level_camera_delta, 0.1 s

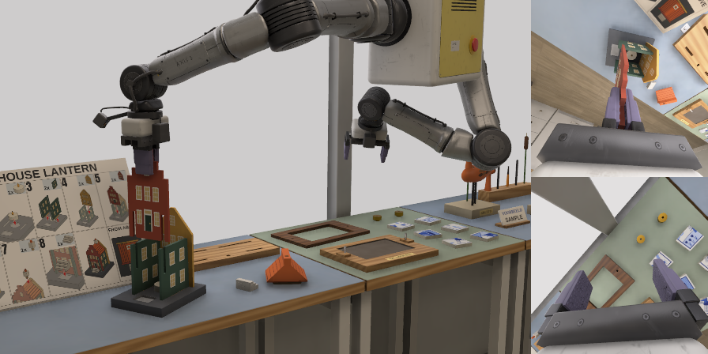R 281 368 2198, -7 88 47, 100 8 -1, 94. L -242 289 1561, 0 100 -1, 47 1 88, 6. Base. Camera 582, 0 19 98, 100 0 0

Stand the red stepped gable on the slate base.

R500500500 L500502501500500500495 B500500500
